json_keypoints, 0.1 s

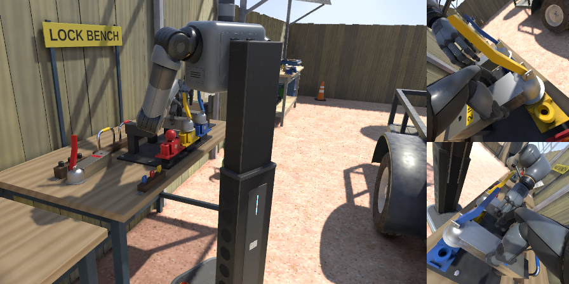R 533 -191 1065, -3 0 -100, -45 89 1, 68, tips 17 4 123, 27 89 125, 6 89 125, -16 90 121. L 441 -45 1013, -4 -1 -100, -46 89 1, 52, tips 17 -12 124, 27 -80 125, 6 -81 125, -16 -81 121. Base. Camera -841 856 1437, 70 -64 -33, -67 -75 3
{"right": {"points": [536.5, -190.5, 1184.6, 553.1, -230.4, 1064.3, 513.4, -151.5, 1065.1], "thumb": [17.4, 4.2, 123.4], "index": [27.4, 88.6, 124.9], "middle": [5.6, 89.3, 124.7], "ring": [-16.4, 89.6, 121.5]}, "left": {"points": [445.2, -44.1, 1132.5, 424.2, -13.0, 1013.0, 457.0, -76.9, 1012.1], "thumb": [17.2, -12.3, 123.8], "index": [26.6, -80.4, 124.8], "middle": [5.6, -80.9, 124.7], "ring": [-15.7, -81.1, 120.6]}, "base": [0.0, 0.0, 0.000]}

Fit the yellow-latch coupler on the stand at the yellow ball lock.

{"right": {"points": [535.3, -190.2, 1185.3, 552.0, -230.0, 1065.0, 512.5, -151.4, 1065.6], "thumb": [17.3, 4.6, 123.5], "index": [27.1, 88.4, 124.9], "ring": [-16.9, 89.6, 121.4]}, "left": {"points": [444.8, -43.2, 1129.3, 427.2, -18.9, 1009.7, 453.2, -69.6, 1009.1], "thumb": [20.1, -47.0, 115.5], "index": [24.7, -59.9, 120.8], "middle": [5.6, -69.7, 122.6], "ring": [-15.7, -76.4, 120.1]}}
